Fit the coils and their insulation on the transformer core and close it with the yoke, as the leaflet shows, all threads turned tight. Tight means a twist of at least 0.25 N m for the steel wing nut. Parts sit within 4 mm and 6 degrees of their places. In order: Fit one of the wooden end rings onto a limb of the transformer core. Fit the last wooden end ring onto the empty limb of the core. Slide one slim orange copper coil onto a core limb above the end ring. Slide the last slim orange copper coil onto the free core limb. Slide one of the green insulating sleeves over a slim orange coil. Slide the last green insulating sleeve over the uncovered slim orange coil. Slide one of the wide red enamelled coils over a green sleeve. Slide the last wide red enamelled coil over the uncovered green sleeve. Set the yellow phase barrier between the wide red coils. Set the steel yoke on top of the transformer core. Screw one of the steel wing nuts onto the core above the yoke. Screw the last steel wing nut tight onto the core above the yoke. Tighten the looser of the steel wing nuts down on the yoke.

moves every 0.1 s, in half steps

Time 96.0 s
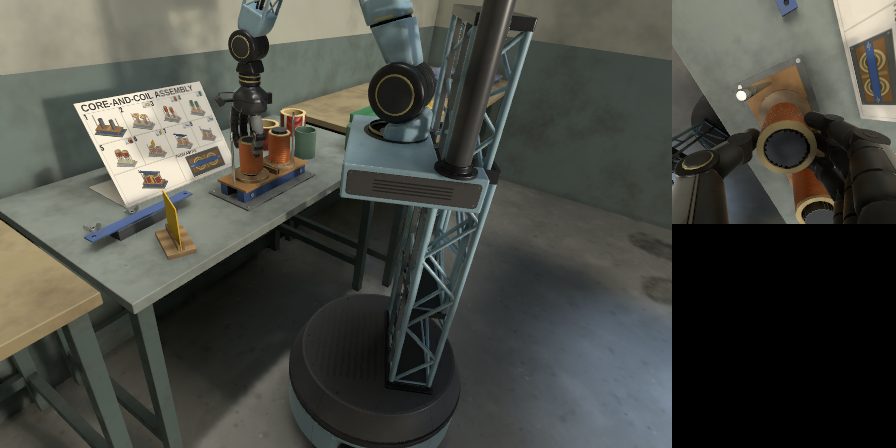C533 R447622539499600501451499587065t500458676i530534677m500546679r470535678e496449517

R502504499e492506502
R500496500e500502500
R500496500501500502500e502504499
R500496500e500502500
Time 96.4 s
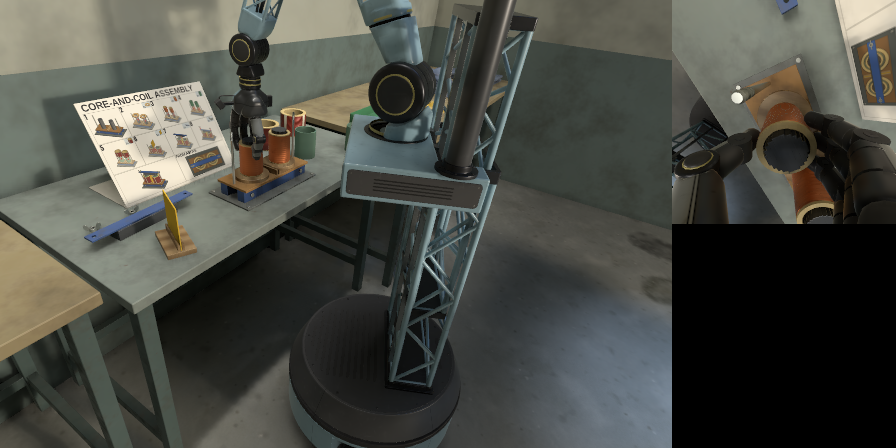C533 R447623540499600501451498587065t500458676i530534677m500546679r470535677e495449517

Re501502502
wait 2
R500500500t500513498i500497500m500486498r500496499
Rt500504500i500499500m500495500r500499500
R502498499t500499500i500501500m500501500r500501500
R502498499
R500498500t500499500i500501500m500501500r500501500
Ri500501500r500501500
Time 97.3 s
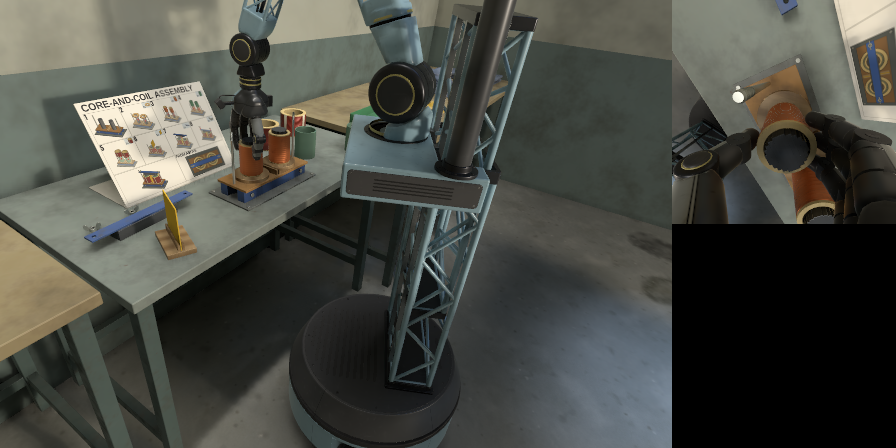C533 R447623539499600501451498587070t500455676i530536677m500548679r470537678e495449517

Rt500497500i500503500m500502500r500503500
Rt500493499i500510500m500506499r500510500
Rt500489499i500515500m500509499r500517500
Rt500489499i500516500m500511499r500516500
Rt500493500i500511501m500507500r500510500
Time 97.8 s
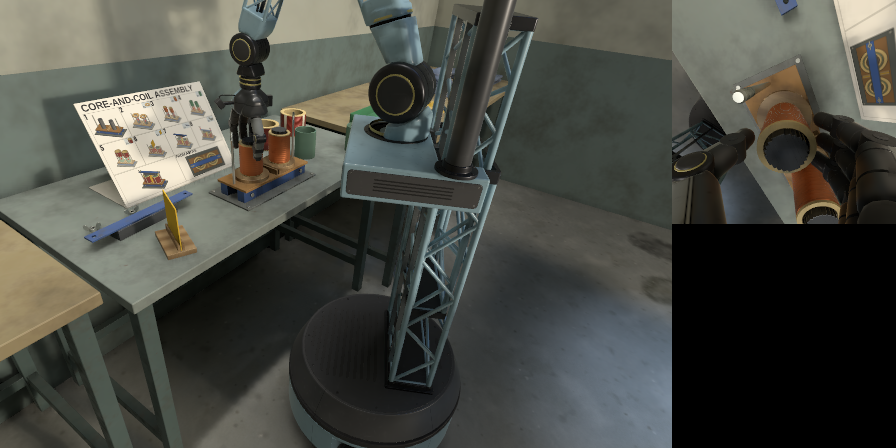C533 R447623539498600501451498587083t500448675i530547677m500554678r470548678e495449517

Rm500502500
R500498500
R502488499t500496500i500504500m500502500r500504500
R502476499t500494500i500505500m500504500r500506500
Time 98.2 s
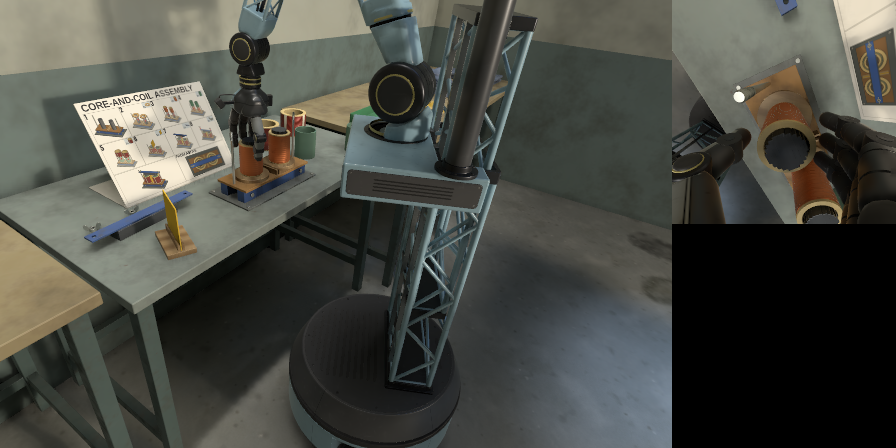C533 R447622539499600501451498587092t500443676i530555678m500559678r470555678e496449516

R500458500r500505500
R501440502m500501500
R505426504m500499500
R510420511m500498500
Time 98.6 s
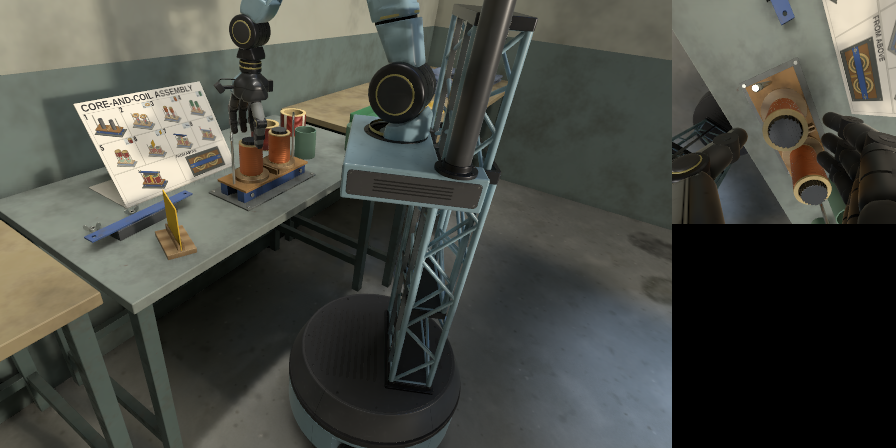C533 R447610540498600501451498587100t500438676i530559678m500562678r470560678e507444512

R522426525
R535438543
R553458565
R568474580
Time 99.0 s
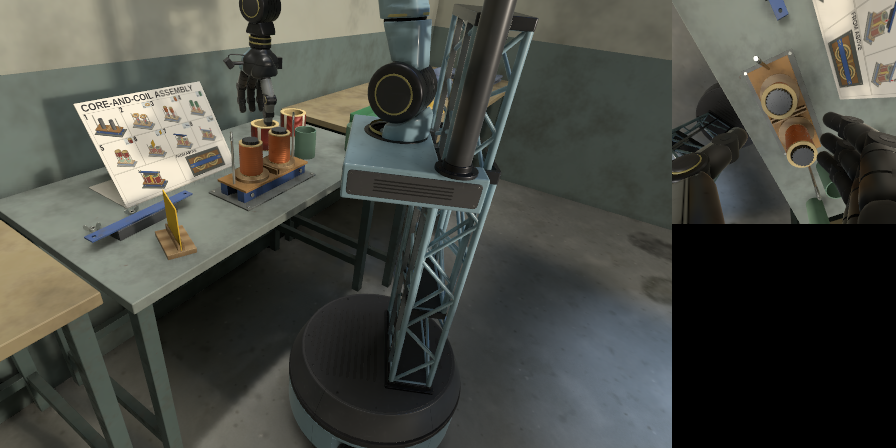C533 R455597548498600501451498587099t500438676i530559678m500560678r470560678e521440508

R574486588
R578492590501500497500
R578500590
R578504590
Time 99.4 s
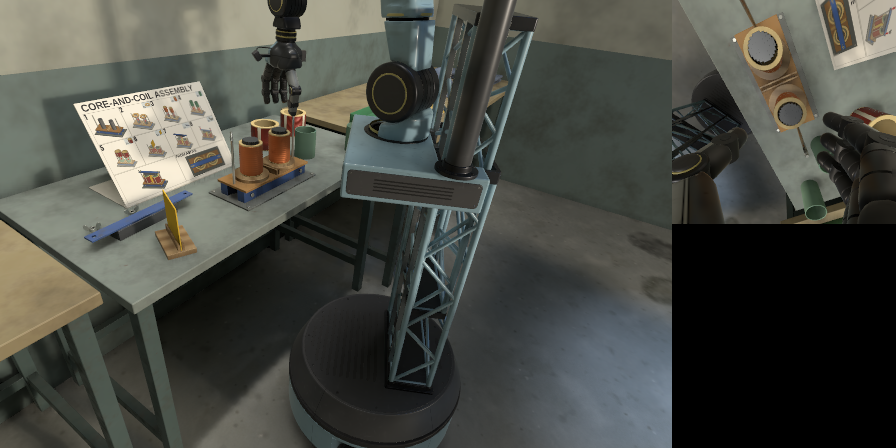C533 R471595567498600501451499587099t500438676i530559678m500560678r470560678e526439510

R579506592501498497500
R577506593
R576508591
R578512590
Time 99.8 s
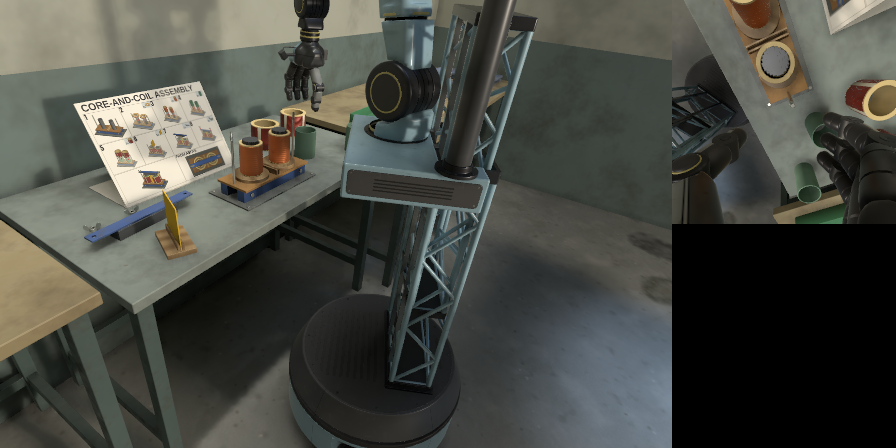C533 R488596587499600500450499587099t500438676i530559678m500560678r470560678e526440518

R578514590
R578516590e501516560
R576518591
R576520591
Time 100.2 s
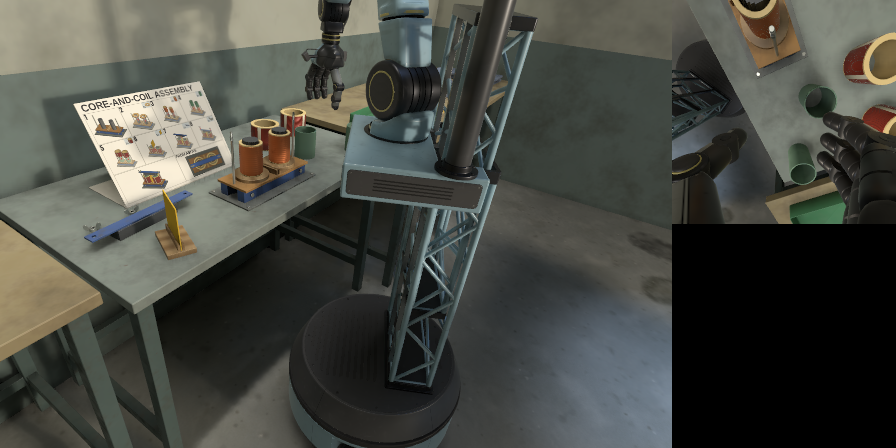C533 R505599606499600500450499587099t500438676i530559678m500560678r470560678e526444531

R575522590501498497500
R574526588
R573532586
R572538584
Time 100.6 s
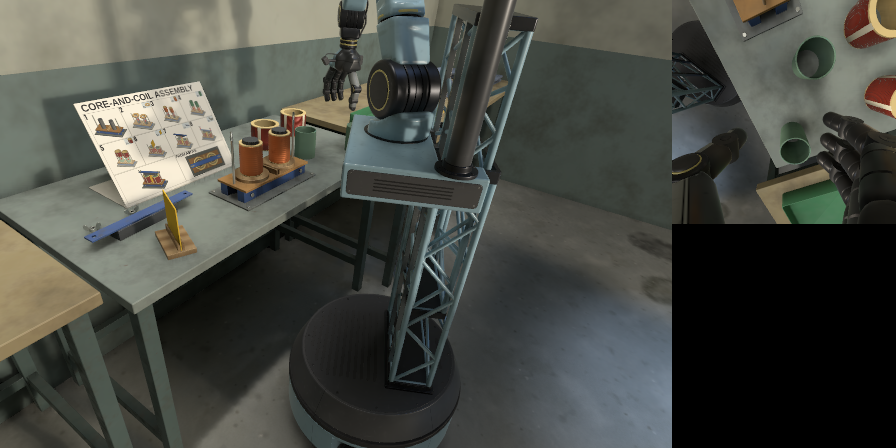C533 R521605625500600499449500586099t500438676i530559678m500560678r470560678e527450547

R568548580
R561558570
R546560555
R533554537502498499500
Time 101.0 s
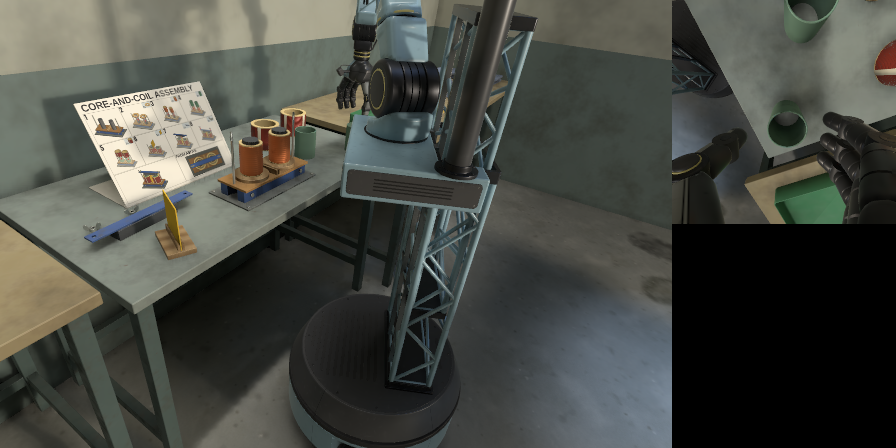C533 R534617640500600499449500586099t500438676i530559678m500560678r470560678e530459564

R516540519
R506524508
R501510502
R499504498
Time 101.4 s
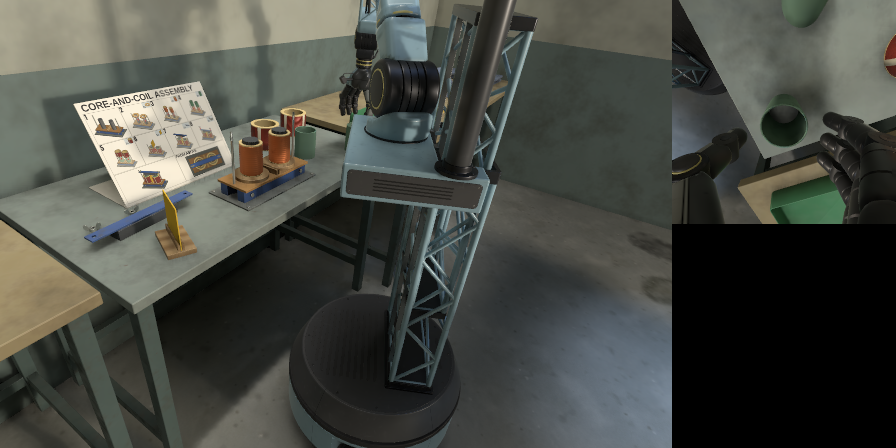C533 R536623643500600500449500586099t500438676i530559678m500560678r470560678e530463569

hold
R500500500
hold
hold
R500504500
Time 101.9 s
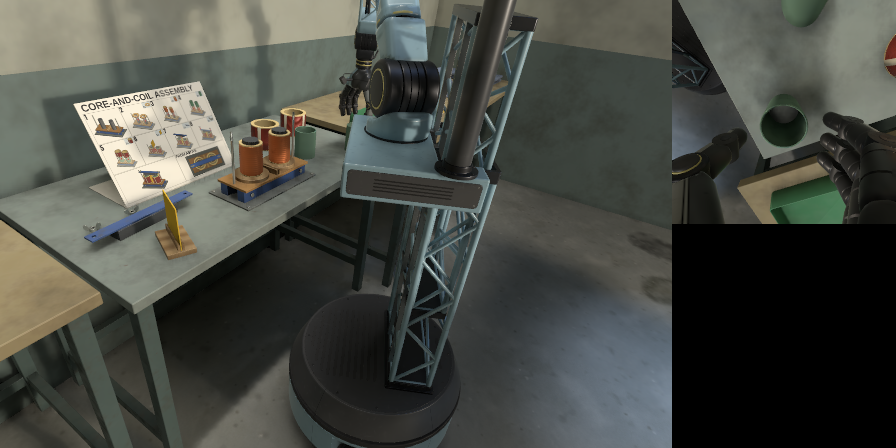C533 R536623643500600500449500586099t500438676i530559678m500560678r470560678e530463569

R500510500
R500520500
R500528500
R500536500
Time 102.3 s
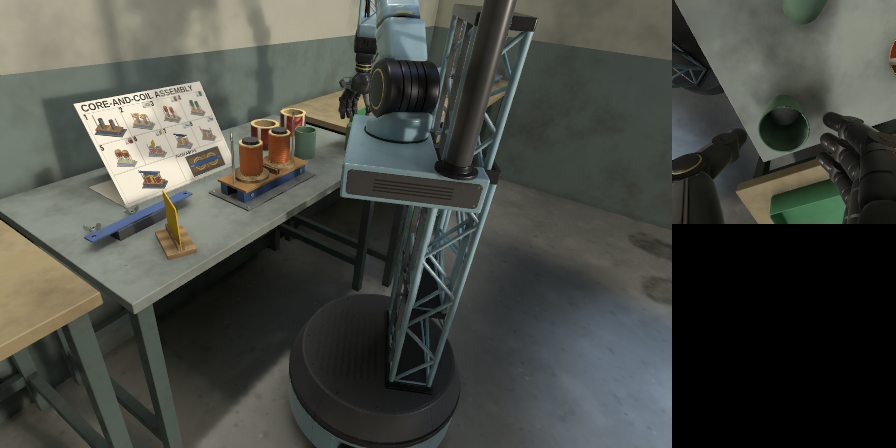C533 R536627643500600500449500586099t500438676i530559678m500560678r470560678e530465572

R500540500500502500500
R500536500
R499528498
R499518498
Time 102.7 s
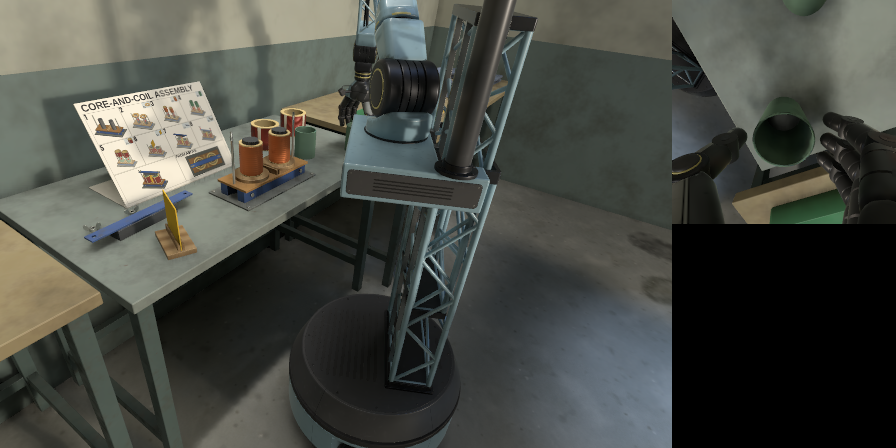C533 R536635642500600500450500586099t500438676i530559678m500560678r470560678e530469577

R500510500
hold
hold
hold
Rt500504500i500497500m500497500r500496500
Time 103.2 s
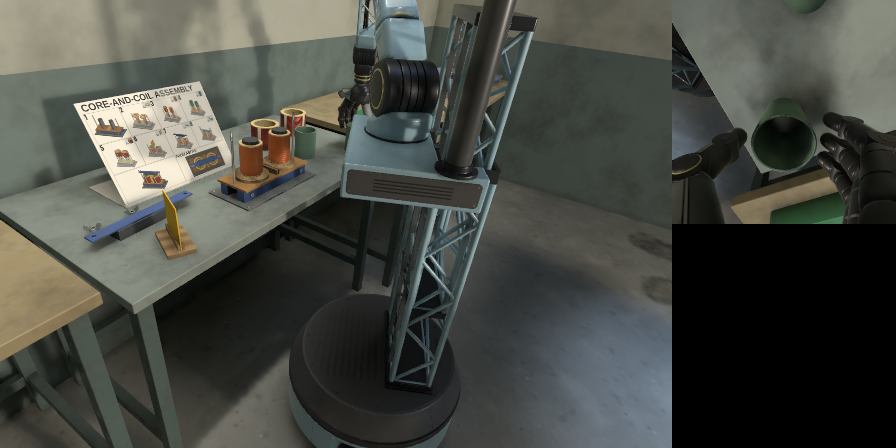C533 R536636643500600500450500586099t500438676i530559678m500560678r470560678e530470577

Rt500507500i500494500m500493500r500492500
Rt500510500i500490500m500490500r500489500
Rt500510500i500489500m500489500r500488500
Rt500508500i500488500m500488500r500489500
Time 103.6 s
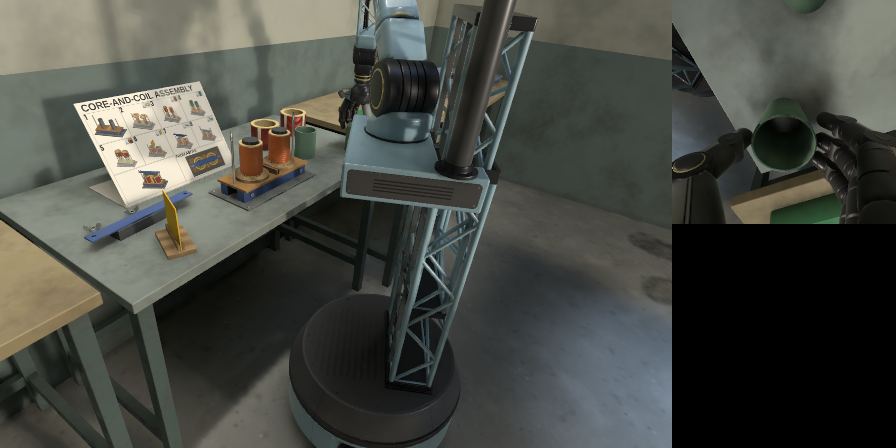C533 R536636643500600500450500586079t500447676i530549678m500550678r470548678e530470577

Rt500507500i500495500m500495500r500495500
Rt500499500i500495500m500501500r500496500
Rt500502500i500501500m500499500r500501500
Rt500505500i500499500m500496500r500499500
Rt500508500i500498500m500494500r500498500
R500496500
R499490498t500508499i500496499m500492499r500496500
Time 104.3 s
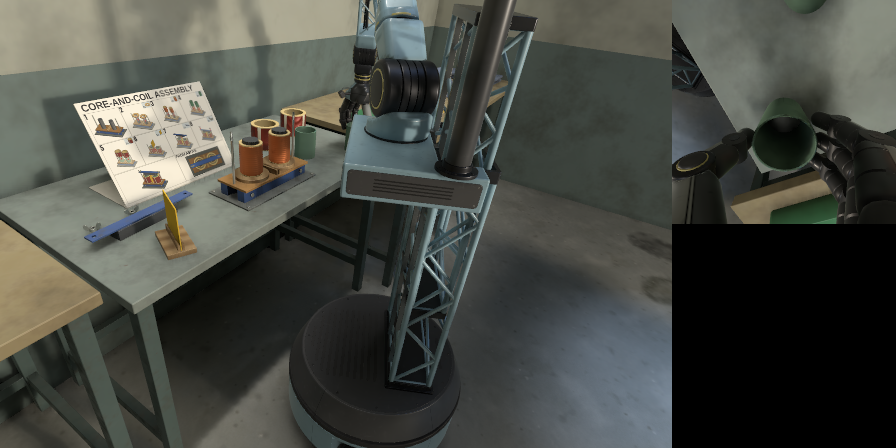C533 R536636643500600500450500586076t500451676i530543678m500550679r470543678e530470577

R496472497m500491499r500496500
R492448493t500507499i500497499m500490499
R486424485t500508499m500489499
R476406472
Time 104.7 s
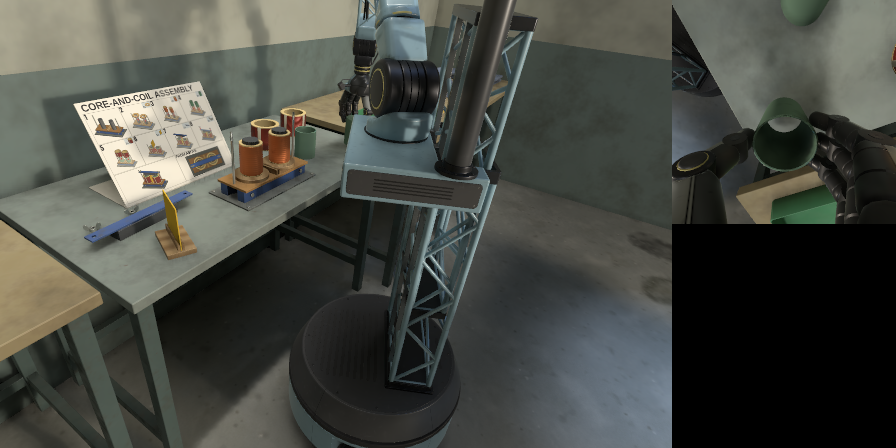C533 R535626641500600500450500586075t500451676i530541677m500550678r470541678e529464570

R467398461
R455398451498500501500
R446406442
R441412433
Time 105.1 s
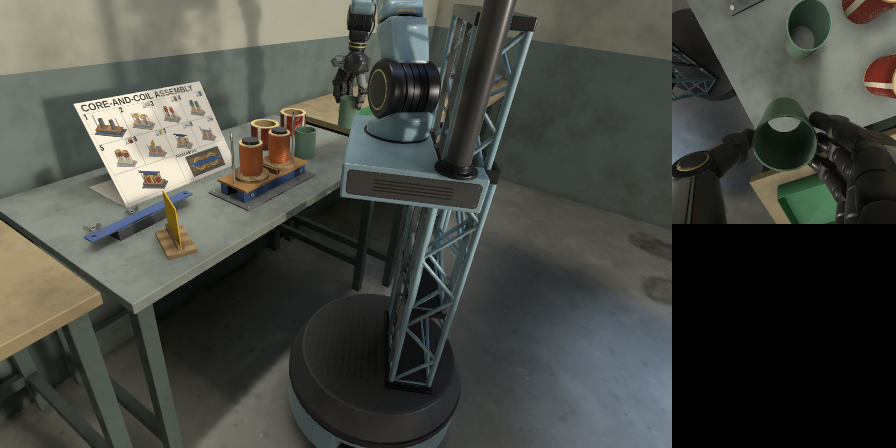C533 R526605631499600500450499586075t500451676i530541677m500550678r470541678e528451550

R434420428
R430426424498502501500
R428432420
R427436418
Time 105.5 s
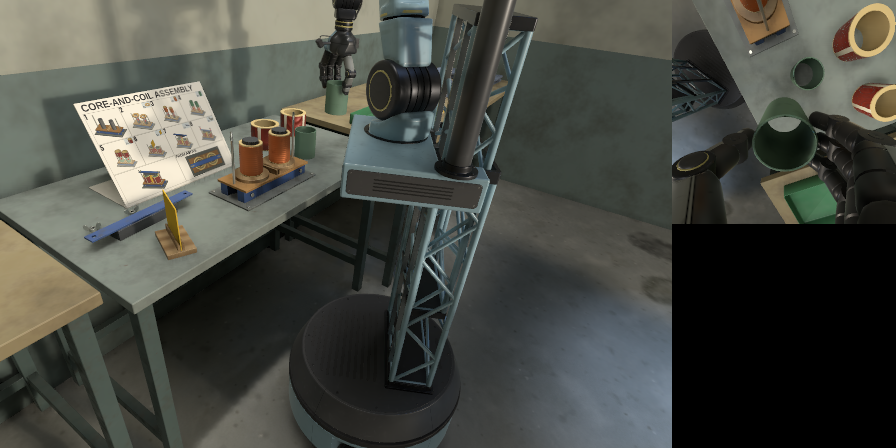C533 R511588616499600501451499587075t500451676i530541677m500550678r470541678e529443529

R423444416
R420450415
R418456414
R419462411497502499500
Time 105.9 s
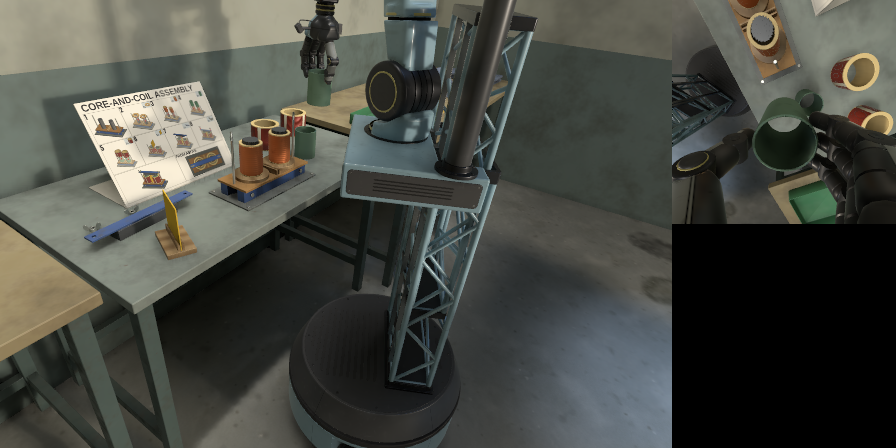C533 R495577598500600501451499587075t500451676i530541677m500550678r470541678e534438512

R416474410
R416484410
R420502413
R424524418
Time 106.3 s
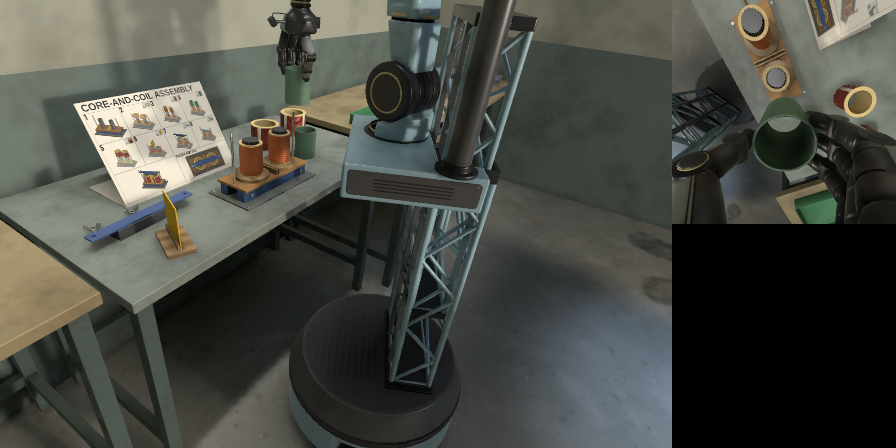C533 R477574579501600500452500587075t500451676i530541677m500550678r470541678e536437504

R436544432
R452558450
R471554470
R486540485499502503500
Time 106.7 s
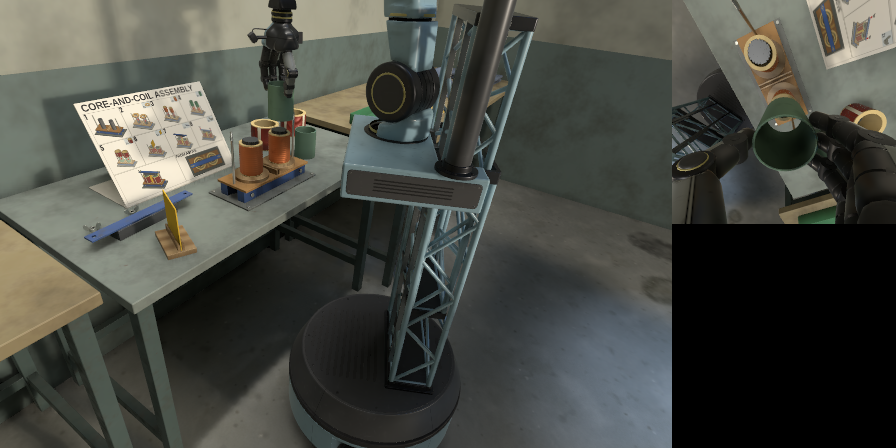C533 R466584568501600500451500587075t500451676i530541677m500550678r470541678e530438507

R497524495
R499510498
R498504501
hold
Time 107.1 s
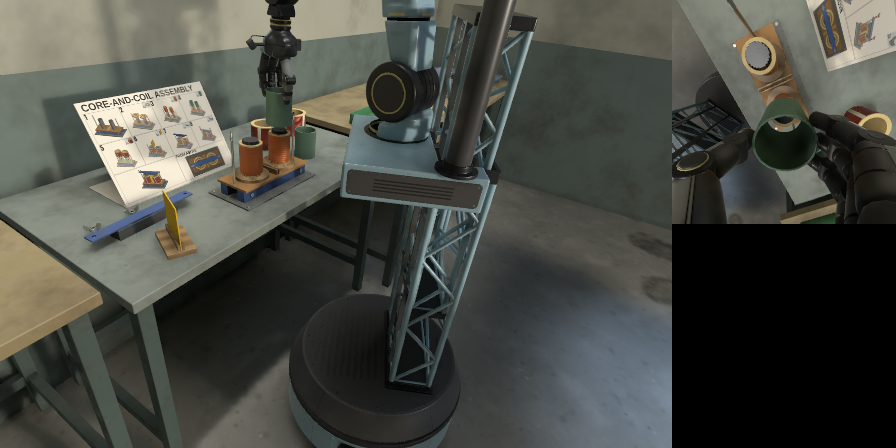C533 R466588567500600500452500588075t500451676i530541677m500550678r470541678e528439509

hold
hold
R502500499
R502504499
R503512501
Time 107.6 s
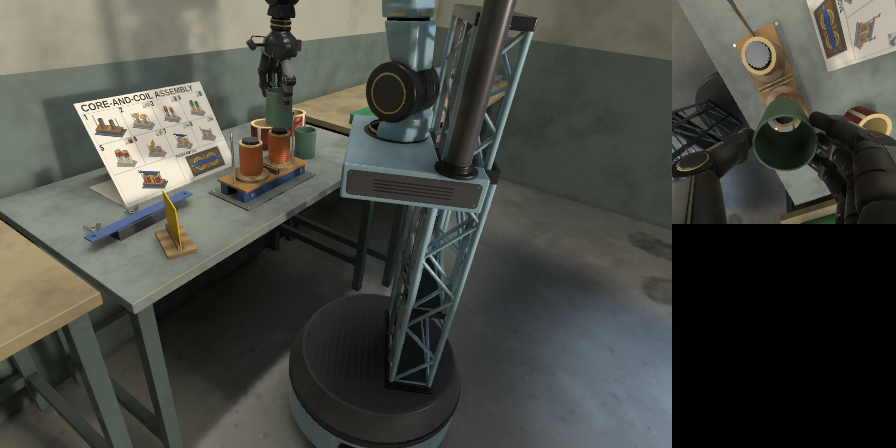C533 R466588567500600500452500588075t500451676i530541677m500550678r470541678e528439509

R503520501
R501528502502500499500
R500536500
R499544498
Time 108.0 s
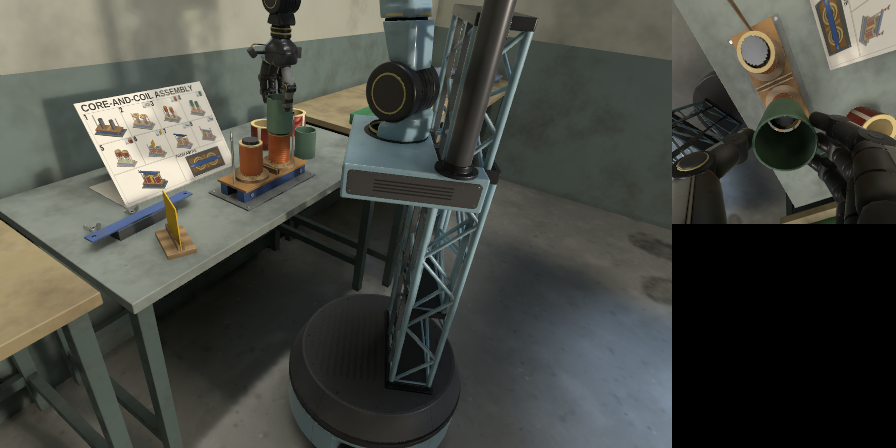C533 R466594567500600500452500588075t500451676i530541677m500550678r470541678e524440512

R500552500
R500560500
R500568500
R499568498e457522547
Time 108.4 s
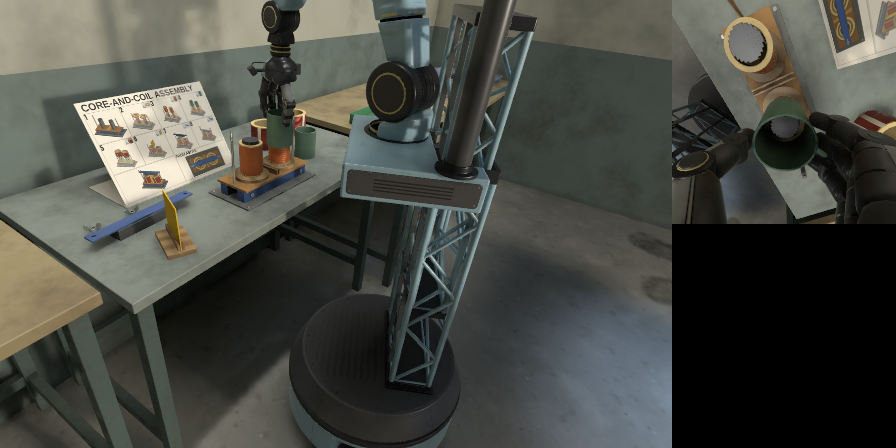C533 R466607567500600500452500588075t500451676i530541677m500550678r470541678e515443520

R500562500
R501550502
R500536500
R499522498
